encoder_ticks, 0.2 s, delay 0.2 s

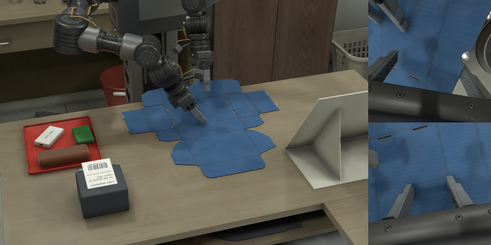R joints 91 26 -101 95 -48 10 -104, 555 -43 18, 4 55 -83, 100 -6 0, 60. L joints 114 -3 -113 123 -66 -12 -60, 441 12 48, 37 -7 -93, -92 6 -38, 110. Torso joints 609. Base. Camera 2052 -633 1045, -79 28 -55, 34 94 0
3087,2343,904,3133,1505,2156,862,60,3346,2013,763,3449,1298,1906,1360,110,609,0,0,2048

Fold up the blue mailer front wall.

3080,2338,898,3124,1506,2152,856,60,3349,2119,794,3437,1358,1908,1236,90,609,0,0,2048
